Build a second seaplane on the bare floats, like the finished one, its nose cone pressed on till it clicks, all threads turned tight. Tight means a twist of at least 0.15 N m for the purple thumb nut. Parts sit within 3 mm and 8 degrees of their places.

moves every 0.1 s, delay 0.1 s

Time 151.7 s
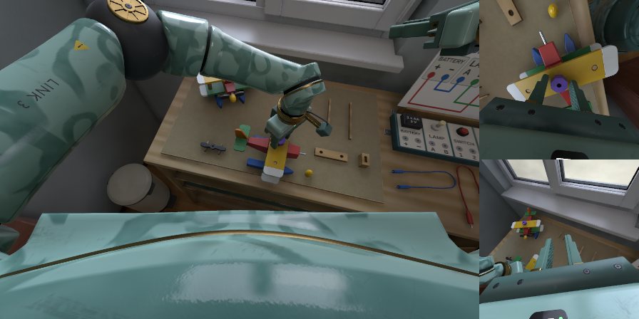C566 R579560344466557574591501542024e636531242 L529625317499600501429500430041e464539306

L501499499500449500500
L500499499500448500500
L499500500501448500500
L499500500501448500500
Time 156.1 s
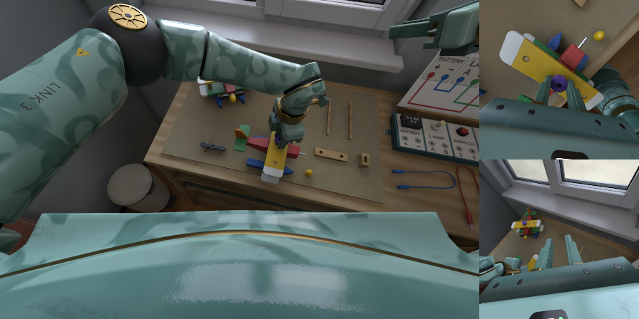C566 R579561344466557574591501542024e636531242 L529625317499600500510501400029e463541306

hold
L499500500500501500490
L499502500500508500500
L499504500500515500500
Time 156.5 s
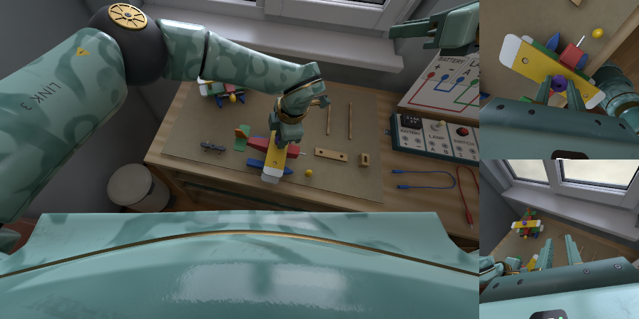C566 R579561344466557574591501542024e636531242 L529625317499600500506500400029e463541306

L499506500500518500500
L499507500500519500500
L499507500500519500500
L499506500500519500500
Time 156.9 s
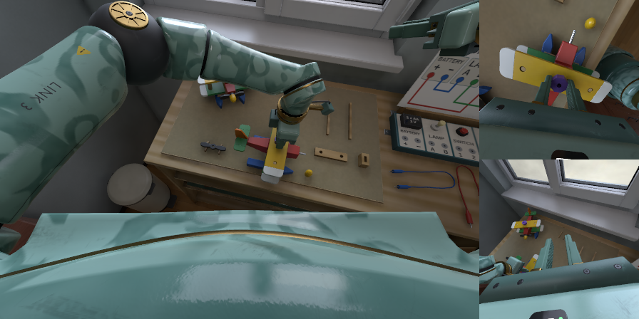C566 R579561344466557574591500542024e636531243 L529625317499600501480500402029e464541306

L499507500500519500500
L499507500500519500500
L499507500500519500500
L499507500500519500500
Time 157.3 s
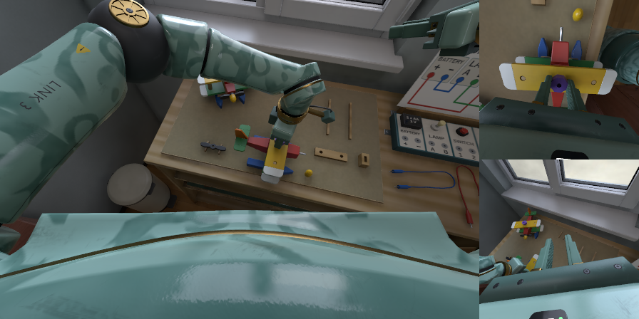C566 R579560344466557574591500542024e636531243 L529625317499600501454500411029e464540306

L499507500500519500500
L499506500500519500500
L499507500500519500500
L499507500500519500500
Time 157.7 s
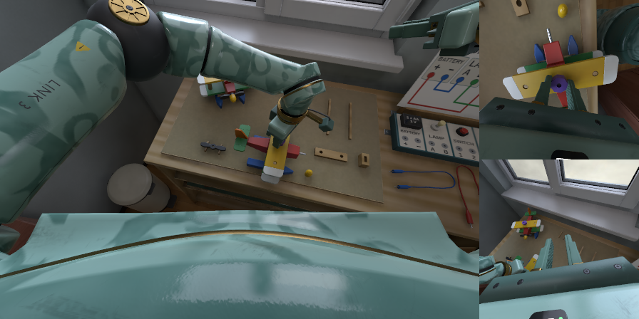C566 R579560344466557574591501542024e636531242 L529625317499600501432500427029e464539306

L499506500500520500500
L499507500500520500500
L499507500500519500500
L499507500500519500500
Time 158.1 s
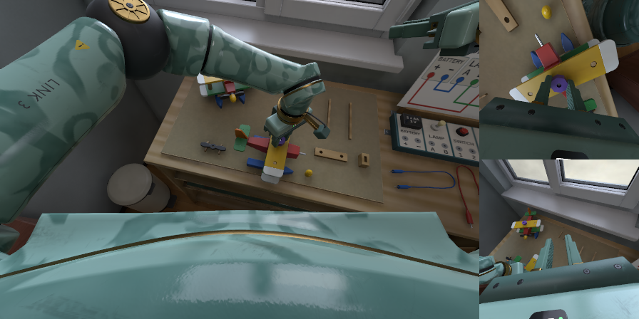C566 R579560344466557574591500542024e636531243 L529625317499600501414500449029e465538306

L500507500500520500500
L500507500500520500500
L500507500500515500500
L499507500500510500500
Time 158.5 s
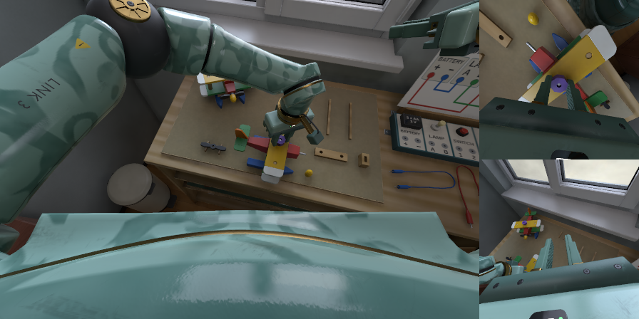C566 R579560344466557574591500542024e636531243 L529625317500600501404500472029e465538306

L499506500500508500500
L500500501500498500500
hold
hold
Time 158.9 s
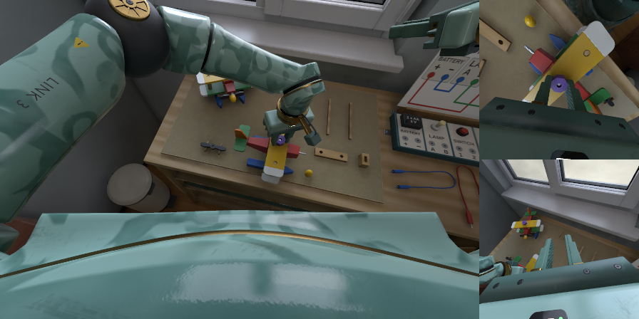C566 R579560344466557574591501542024e636531242 L529625317500600501403500477029e465537306

hold
hold
L500500499500500500515
hold
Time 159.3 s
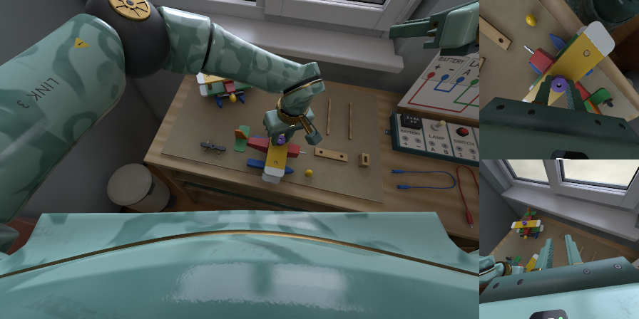C566 R579560344466557574591501542024e636531242 L529625317499600501403500475029e465537305

hold
L500500500
L500497500
L500490500
L500483500500498500500
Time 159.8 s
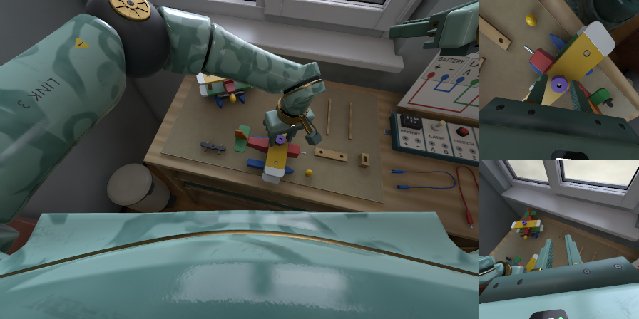C566 R579560344466557574591501542024e636531242 L529625317499600501403500475044e465537305

L500481499500493500500
L500483499500486500500
L499488500500479500500
L500493500500475500500
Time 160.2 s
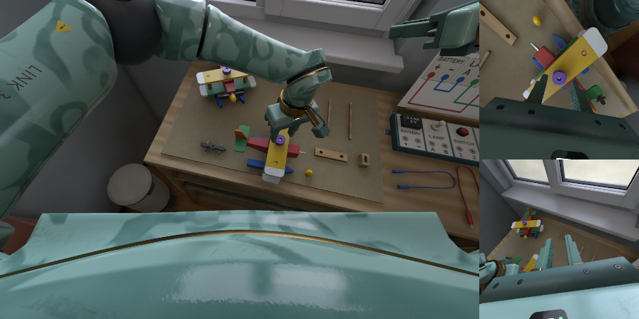C566 R579560344466557574591501542024e636531242 L529618317499600501406500465044e464532306

L500494500500473500500
L500495499500474500500
L500496499500478500500
L500497500500483500500
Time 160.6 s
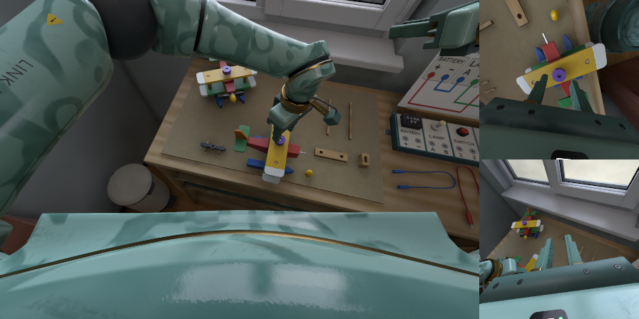C566 R579561344466557574591501542024e636531242 L529615317499600501426500432044e463531306

L499497500500488500500
L499498500500492500500
L500499499
hold
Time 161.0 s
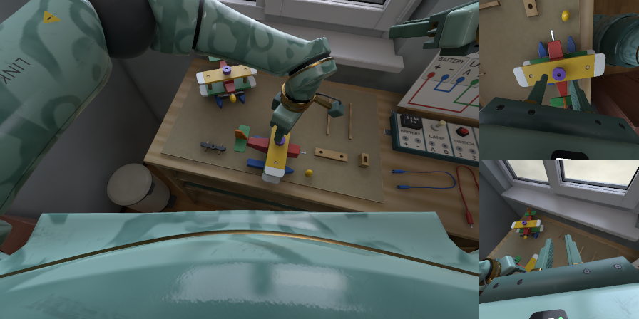C566 R579561344466557574591501542024e636531242 L529614317499600501441500419044e463531306

hold
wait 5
L499500499
hold
hold
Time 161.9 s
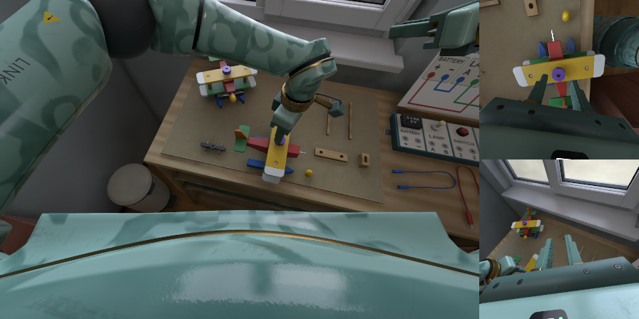C566 R579561344466557574591501542024e636531242 L529614317499600500441500419044e463531306

hold
R497508499500501500500 L495493501501498498500
R494518498500503500503 L488486502501496497500
R487528497499505500500 L480477504501493496500
R480534496499506500516 L474470506501491495500
